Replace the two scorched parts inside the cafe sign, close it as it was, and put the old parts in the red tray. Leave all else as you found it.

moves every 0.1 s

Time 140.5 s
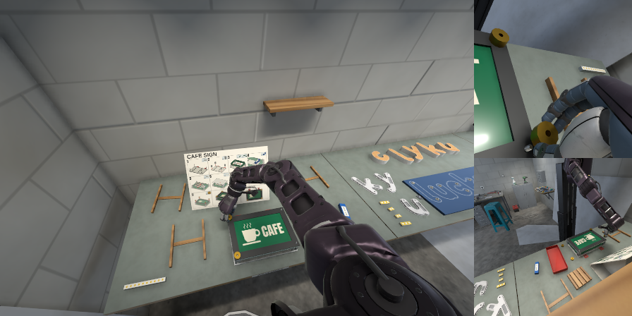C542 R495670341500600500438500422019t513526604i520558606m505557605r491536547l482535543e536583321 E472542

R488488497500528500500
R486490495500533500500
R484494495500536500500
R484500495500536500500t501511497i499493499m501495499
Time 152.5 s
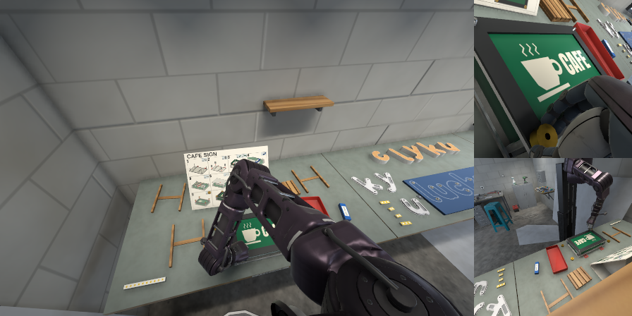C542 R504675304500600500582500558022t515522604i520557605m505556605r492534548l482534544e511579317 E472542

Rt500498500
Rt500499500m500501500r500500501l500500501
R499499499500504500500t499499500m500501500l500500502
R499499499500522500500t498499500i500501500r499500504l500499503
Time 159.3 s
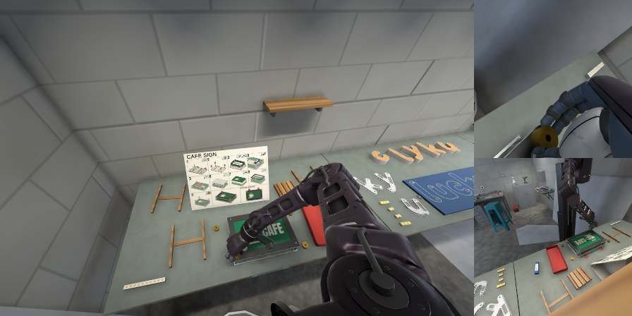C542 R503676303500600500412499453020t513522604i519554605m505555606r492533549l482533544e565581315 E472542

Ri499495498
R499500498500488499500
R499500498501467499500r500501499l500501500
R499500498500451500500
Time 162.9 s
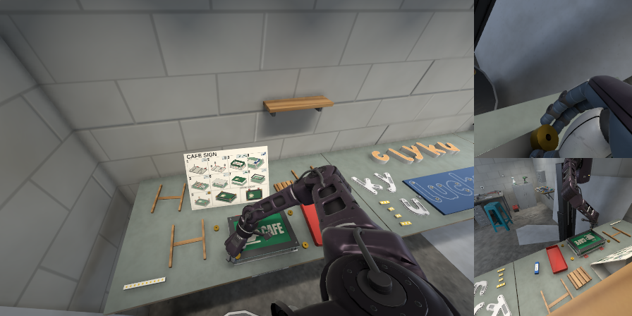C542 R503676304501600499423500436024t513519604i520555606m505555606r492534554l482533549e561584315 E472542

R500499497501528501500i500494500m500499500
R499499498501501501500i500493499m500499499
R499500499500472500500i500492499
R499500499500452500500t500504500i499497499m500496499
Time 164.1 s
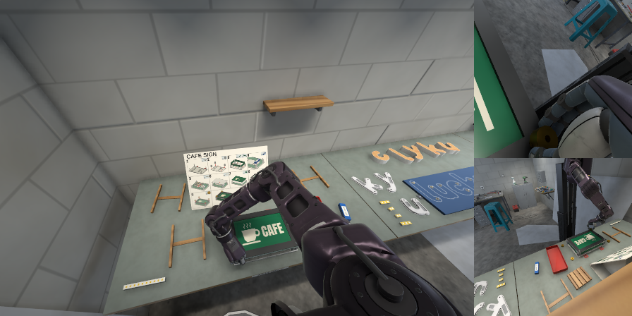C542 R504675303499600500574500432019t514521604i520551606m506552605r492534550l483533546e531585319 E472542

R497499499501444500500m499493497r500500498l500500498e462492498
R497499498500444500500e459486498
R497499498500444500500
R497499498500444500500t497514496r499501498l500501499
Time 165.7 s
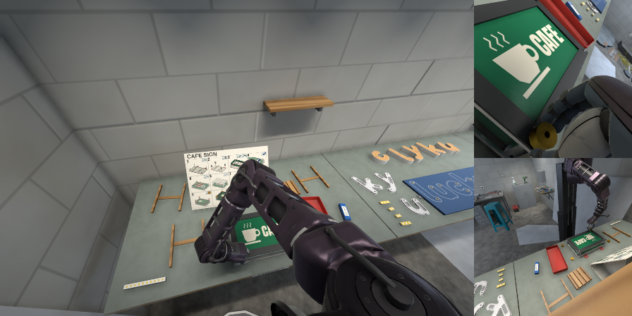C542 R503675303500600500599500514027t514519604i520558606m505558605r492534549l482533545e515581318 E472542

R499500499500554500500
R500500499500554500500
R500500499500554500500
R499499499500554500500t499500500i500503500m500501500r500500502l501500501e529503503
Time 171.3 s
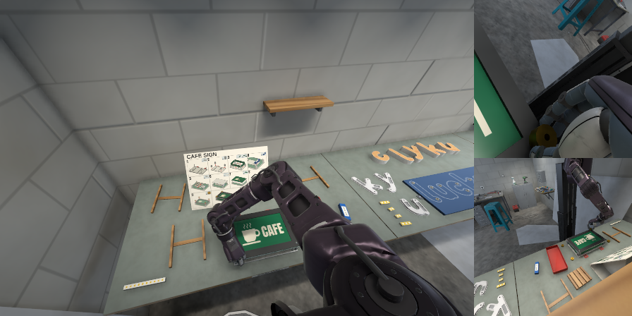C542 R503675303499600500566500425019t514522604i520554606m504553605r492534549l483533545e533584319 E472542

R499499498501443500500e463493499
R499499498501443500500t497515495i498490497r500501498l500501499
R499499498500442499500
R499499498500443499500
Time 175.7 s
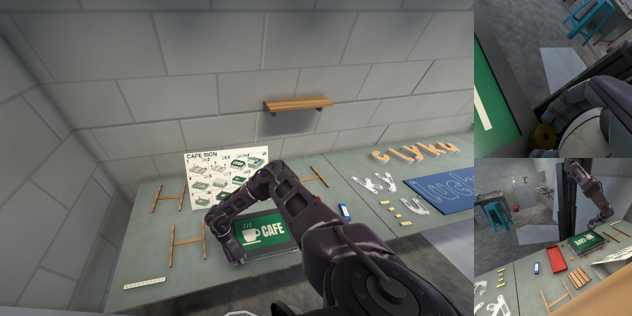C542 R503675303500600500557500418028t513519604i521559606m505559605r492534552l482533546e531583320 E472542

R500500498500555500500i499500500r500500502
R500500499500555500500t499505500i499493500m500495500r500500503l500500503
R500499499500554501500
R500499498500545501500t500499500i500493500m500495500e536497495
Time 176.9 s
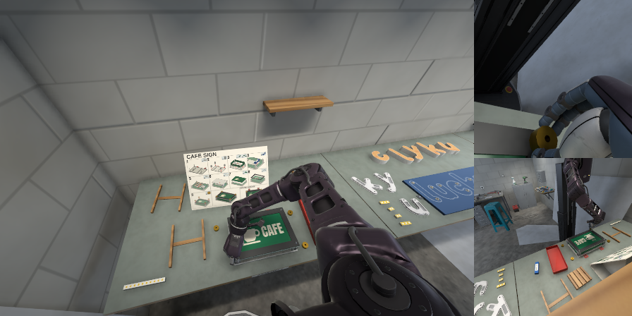C542 R503675303499600500475500403019t512521604i521552606m505553605r492533552l482533547e552584318 E472542

R499498498501450499500t502514496i498493498r500500498l500500498
R499498498500444499500t501516496m500495498r500500498
R499498499500442499500t499518495i499492497m500495498r500500498l500501498
R499498499500443500500i499491497r500500498
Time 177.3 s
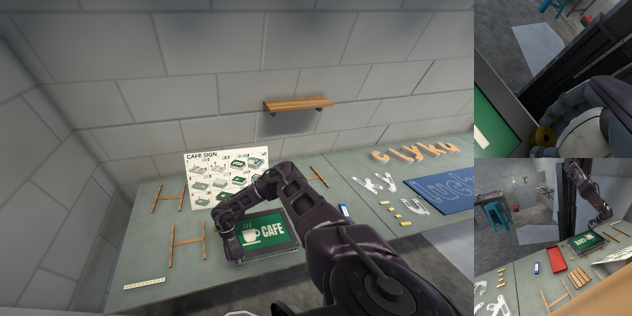C542 R503675303500600500552500414019t514522605i521553606m505553605r492533549l482534545e536584319 E472542

R499498499500443500500t498517495r499501498l500501498e461494500
R499498498500443500500
R499498498501442500500
R498498498501442500500
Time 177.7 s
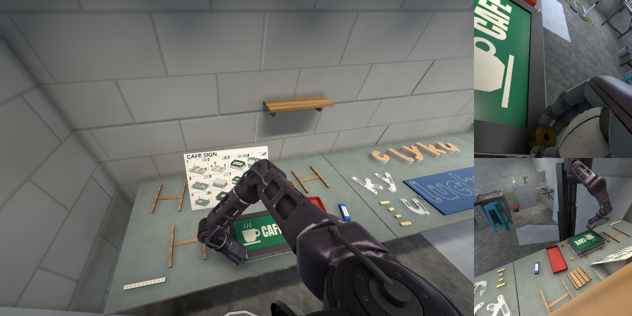C542 R504675303499600500598501479019t514522604i521553606m506553605r491534548l482534543e522582319 E472542

R498498498500444499500t498516495r500501499l500501499
R498498498500443499500
R498498498500453500500t499508498i499495499m500496499e479492497
R498499498500469500500t501500500i500499500m500499500r500499501l500499501
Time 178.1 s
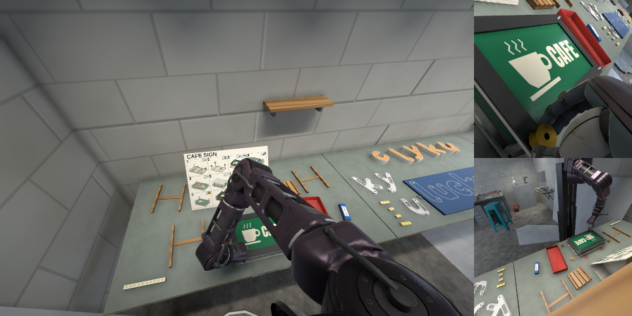C542 R503674303500600500587500549019t513523604i521555606m506555606r492535547l482535543e512579318 E472542

R499500498500496500500t501497500i500502500m500501500
R499500499500527500500t500495500i500503499m500503499
R499500499500547500500m500503499
R499500499500554500500t500498500
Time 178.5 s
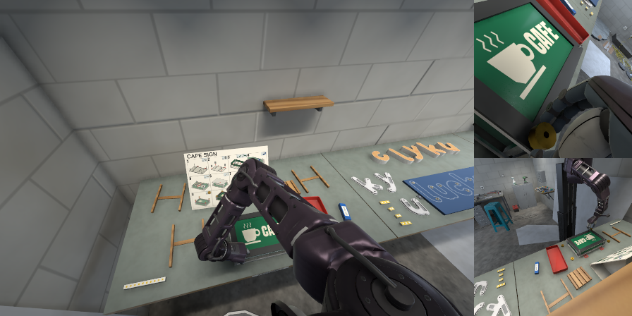C542 R503674303500600500598500518026t514519604i522558605m506558605r492534548l481534544e516580319 E472542

R499500499500553500500
R500500499500553500500
R500499499500554500500t500501500i499502500r500500503l501499502
R500499499500554500500t499501500l501498502
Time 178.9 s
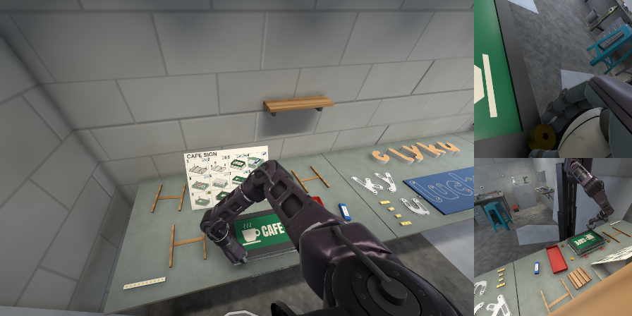C542 R503674303500600500576500435027t514519604i521559605m506559605r492534549l482534545e527583320 E472542

R499500499500553500500i499501500r500499503l501499504e532502501
R500500499500553500500i499500500r500501503
R500500499500553500500t499505500i499495500m500496500r500500505l500500504
R500500499500554500500
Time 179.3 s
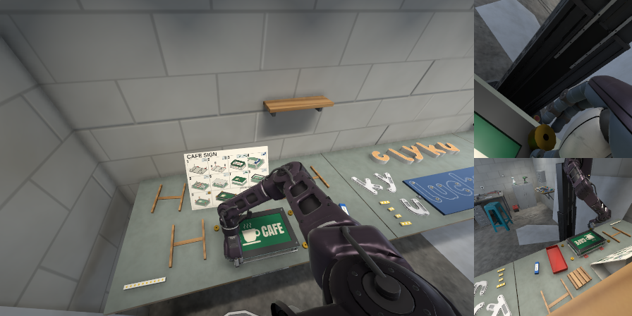C542 R503675303500600500507500400024t512520604i520557605m506557605r492534554l482533549e542585319 E472542

R500499498500544500500t500499500i500495500m500496500
R500499498500527500500t501498500i500495500m500496500
R500500498501502500500t501504500i500499500m499499500
R499499498501472501500t501511498i499497499m499497499r500501498l500500499
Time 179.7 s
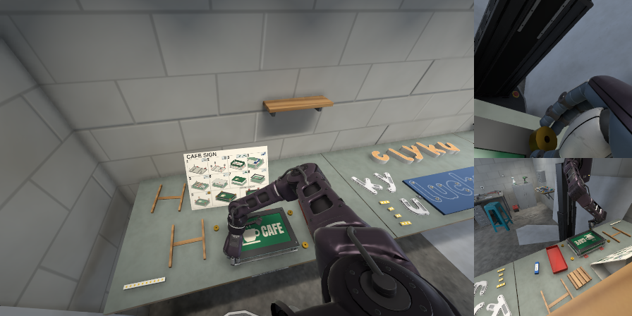C542 R503675303500600500483500402022t512520605i520554606m505554605r492533556l482533550e550584318 E472542

R499499499500453501500t501514497i499496498m499496498r500500497l501500498
R498499499499447500500m500496498
R499498498500446499500t499513496i499494498m500496498r500500498l501500498e458496503
R499498498501445500500t498514496i499493498m500495498r500500498l501500498
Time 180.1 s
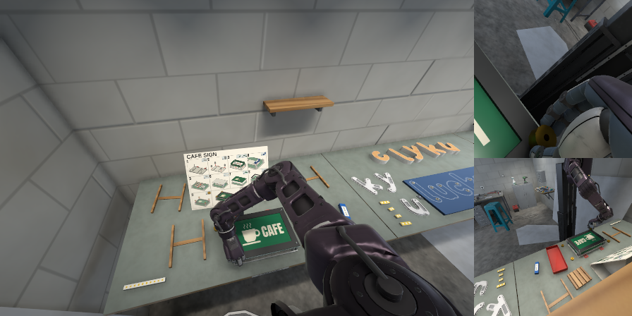C542 R503675303500600500554500416019t514522604i520554605m505554605r492534553l483533548e536584319 E472542

R499498498500445500500i499492498r500500498
R499499498500445500500r500500498l500500498
R499499498500445499500r500500498l500500498
R499498498501445499500t497514496r500500498e470493497
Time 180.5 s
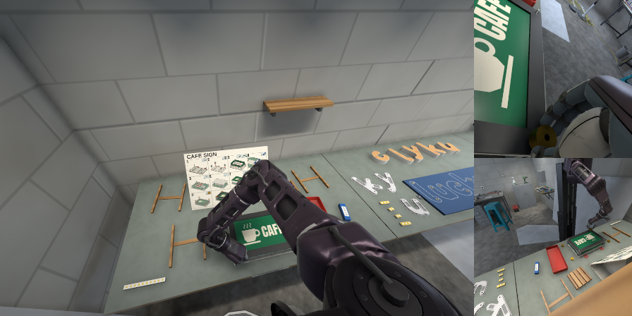C542 R503675303500600500598500479019t513523604i520554605m505554605r492533550l483533545e522583319 E472542

R499499498500445500500
R499499498500445500500r500501498l500501499
R499498498500454500500
R499497497500471500500
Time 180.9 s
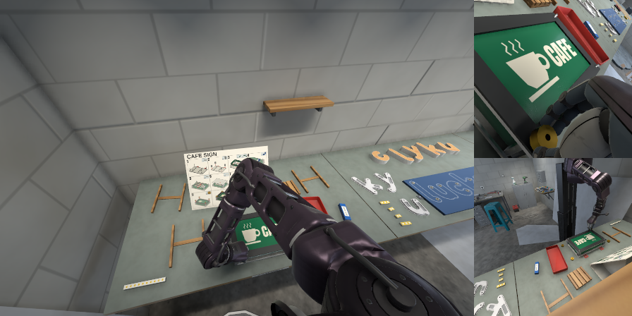C542 R504674304500600500591500541019t512523604i520554605m505555605r492534549l482533544e514579318 E472542

R499498497500485500500
R499499498t500512496m500493497r499501499l500501499
hold
hold
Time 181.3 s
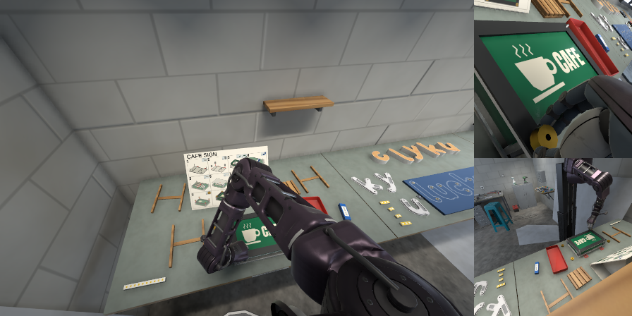C542 R503674303500600500585500553019t511523604i520554605m505555605r491535548l482535543e512579318 E472542

R499496498
R499493498
R499489498500501500500
R498488498500505500500t501508498i499495498m500495498r500501499
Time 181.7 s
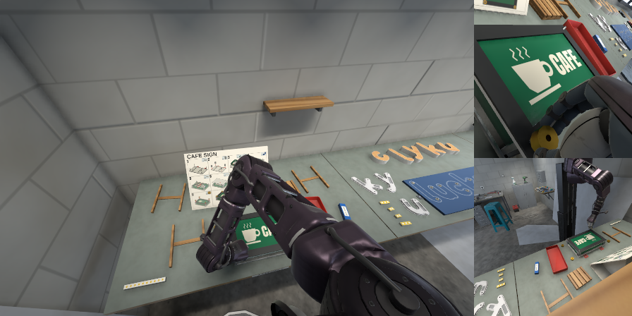C542 R503671303500600500586500551019t510523604i520554605m505555605r491535548l482535543e513577319 E472542

R496489498500515499500e501493503
R494492498500526499500e501496502
R492496497500536500500t502509498i499496499m500496499e498495501
R491499497500542500500t502510498e502499501
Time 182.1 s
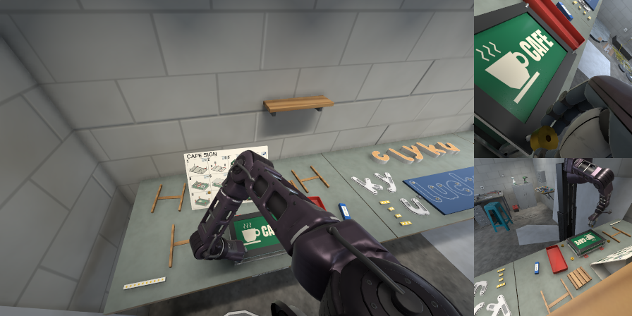C542 R501668303500600500598500519020t511522604i520554605m505554605r491536547l482535543e513574320 E472542

R489500496500544500500t502512498i499495499m500495499
R490500496500545500500t501513497i499493498m500494498
R490499497500545500500t501513497
R491499497500545500500m500493497
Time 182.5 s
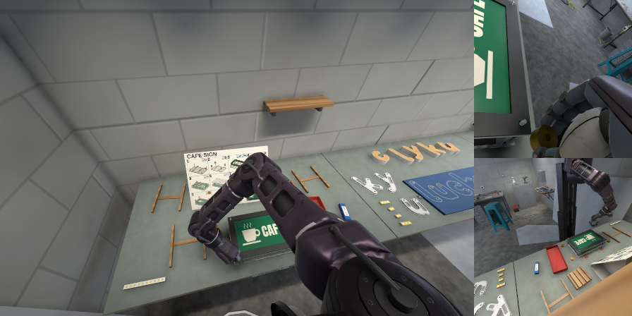C542 R496668301500600500585500448019t512523604i520554605m505555605r491536547l482535543e518577320 E472542

R490500496500545500500
R490502496500544500500
R490508496500544500500
R491516496500545500500
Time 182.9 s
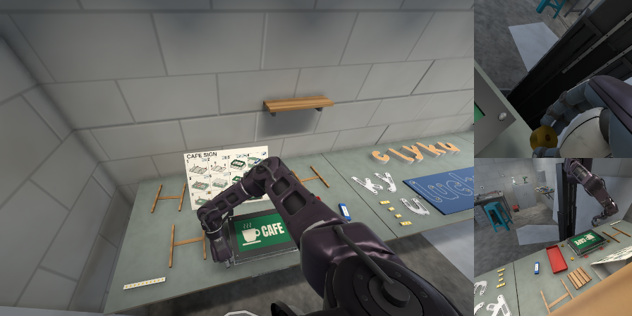C542 R493670300501600500543499410019t512522604i520554605m505554605r491536547l482535543e527581321 E472542

R491526496501545501500
R490533496501544501500
R491534496500539500500
R493531497500532500500
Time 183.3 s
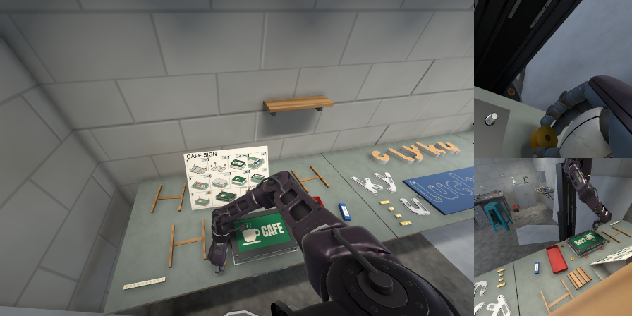C542 R488684299501600499475499403019t512522604i520554605m505554605r491536547l482535543e535591316 E472542

R496524498501520501500
R498517498501509501500
R499510498
R499506498t500508498i499495499m500496499
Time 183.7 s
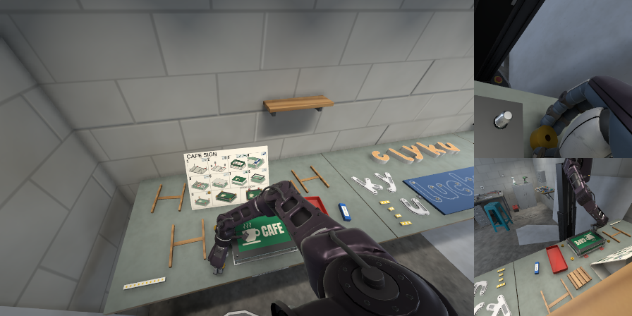C542 R488690299500600500462500407019t512522604i520554605m505554605r491536547l482535543e536597313 E472542

Rt500503500i500498500m500499500
R499501499t500499500i500501500m500501500
Rt500497500i500503500m500503500
Rt500496500i500506500m500505500
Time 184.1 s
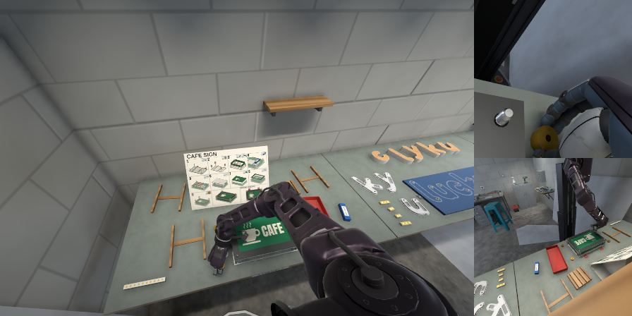C542 R488691299500600500462500407023t512520605i520555605m505556605r491536547l482535543e536597313 E472542

R500500499t501493500i500509500m500509500r500500503l500500501
Rt501495500i500507500m500507500r500499503l500499505
Rt501497500m500504500r500498506l500499504
Ri500501500r500499504l500499502
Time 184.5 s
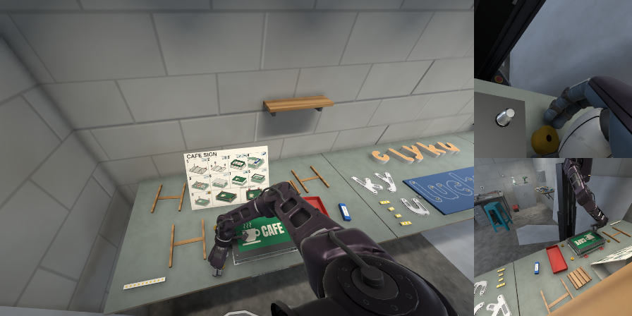C542 R488691299500600500463500407037t512515605i520564605m505564605r491535550l482534547e536597312 E472542

Rr500500503l500500501
Rr500500502l500500501
hold
Rt500501500r500500502l500500501
Rl501500501
Rr500500501
Rl501500501
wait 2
R500500500l500499501
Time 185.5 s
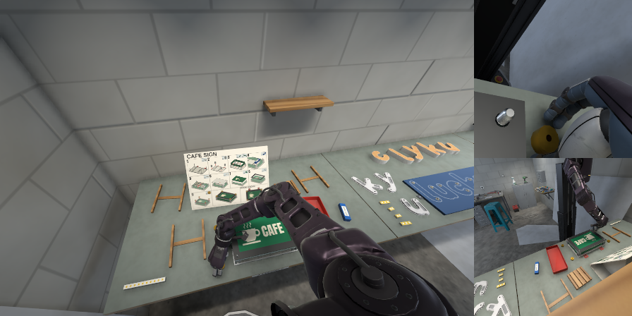C542 R488691299500600500463500407036t513515605i520564605m505564605r492534555l482533549e536597312 E472542

hold
hold
hold
R500497499
R500494499
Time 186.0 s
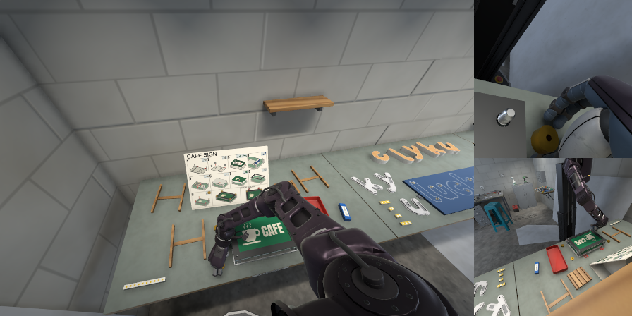C542 R488691299500600500463500407036t513515605i520564605m505564605r492534555l482533550e536597313 E472542

R500490499
R499484498
R500473498
R501464496
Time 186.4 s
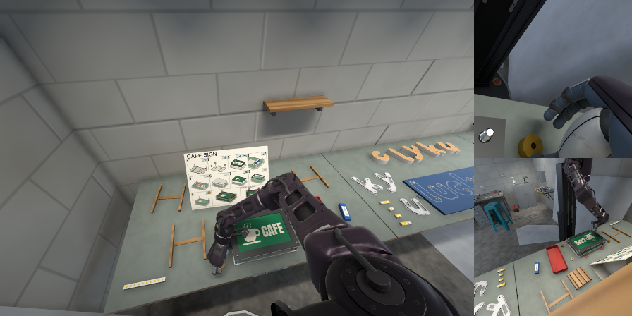C542 R488681299500600500463500407036t513515605i520564605m505564605r492534555l482533550e539592316 E472542

R505459490
R509461482
R514476472
R516492467
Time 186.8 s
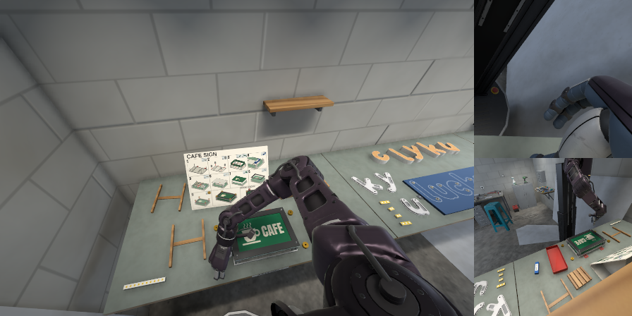C542 R493669290500600500463500407036t513515605i520564605m505564605r492534555l482533550e546580321 E472542

R513503472
R508507482
R504506490
hold
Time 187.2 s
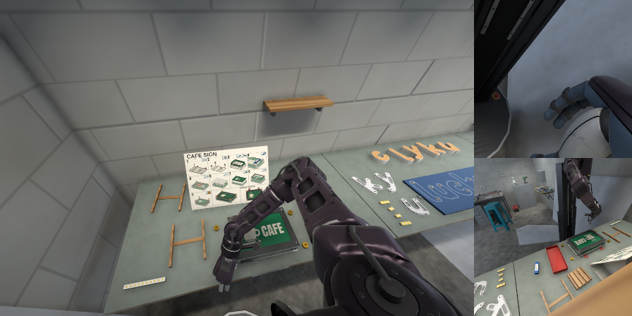C542 R496671284500600500462500407036t513515605i520564605m505564605r492534555l482533550e547581320 E472542

hold
hold
B498499500
B491497501
B482494502
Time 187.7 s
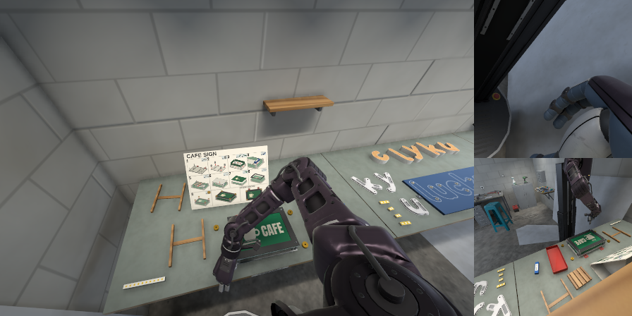C542 R497671283500600500463500407036t513515605i520564605m505564605r492534555l482533550e548581319 E472542

B473491503
B464488504
B456485505
B450483506
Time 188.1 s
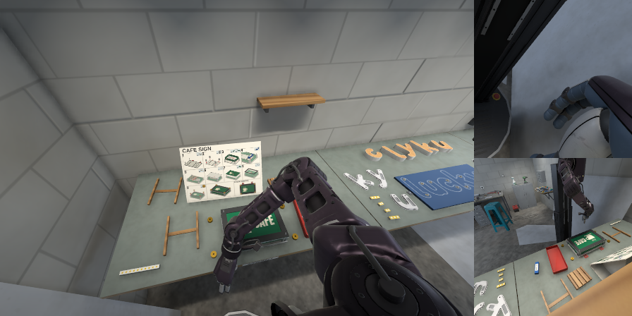C542 R497671283500600500463500407036t513515605i520564605m505564605r492534555l482533550e548581320 E472542

B445481507
B441480507
B438479507
B437478508
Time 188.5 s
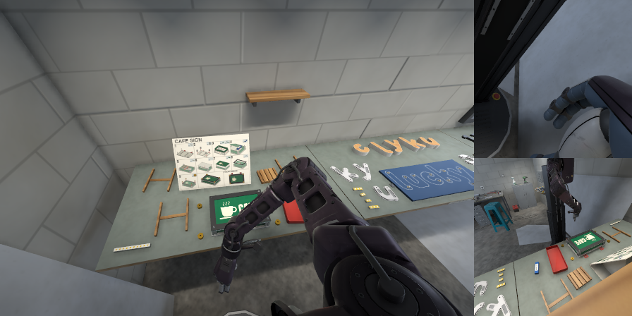C542 R496671284500600500463500407036t513515605i520564605m505564605r492534555l482533550e548581320 E472542

B437478508
B438479507
B441480507
B445481507
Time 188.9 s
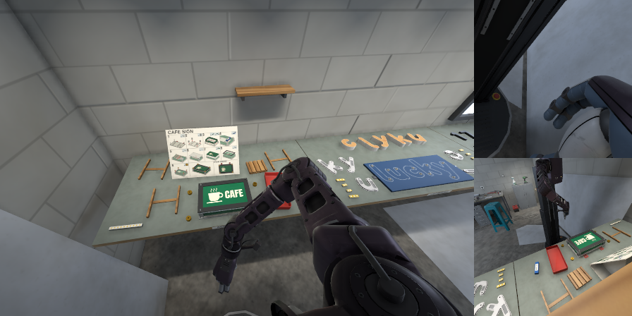C542 R496671284500600500463500407036t513515605i520564605m505564605r492534555l482533550e549581318 E472542

B451483506
B457485505
R498500501 B465488504
B474491503
